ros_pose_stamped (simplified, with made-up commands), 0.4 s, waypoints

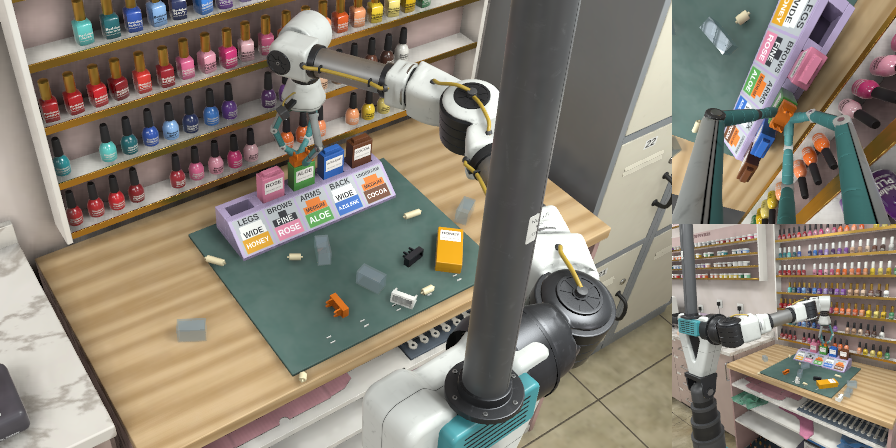R 768 -283 131, 4 0 -100, 100 -6 4, 13, tips 0 -16 195, 3 11 194, -3 11 194. Base. Camera -329 477 1192, 58 -45 -68, -59 -81 4
pose: {position: {x: 0.7678, y: -0.2826, z: 0.1310}, orientation: {x: 0.729, y: 0.684, z: 0.016, w: 0.013}}
gripper: {position: 0.0132}
thumb: {thumb_x: 0.0000, thumb_y: -0.0162, thumb_z: 0.1948}
index: {index_x: 0.0033, index_y: 0.0109, index_z: 0.1942}
middle: {middle_x: -0.0033, middle_y: 0.0109, middle_z: 0.1940}
base: {forward: 0.0000, left: 0.0000, turn_left: 0.000}

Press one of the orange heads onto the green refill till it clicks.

pose: {position: {x: 0.7686, y: -0.2833, z: 0.1276}, orientation: {x: 0.729, y: 0.684, z: 0.013, w: 0.010}}
gripper: {position: 0.0457}
thumb: {thumb_x: 0.0000, thumb_y: 0.0188, thumb_z: 0.1807}
index: {index_x: -0.0296, index_y: -0.0170, index_z: 0.1725}
middle: {middle_x: 0.0300, middle_y: -0.0170, middle_z: 0.1718}
base: {forward: -0.0003, left: -0.0001, turn_left: 0.000}
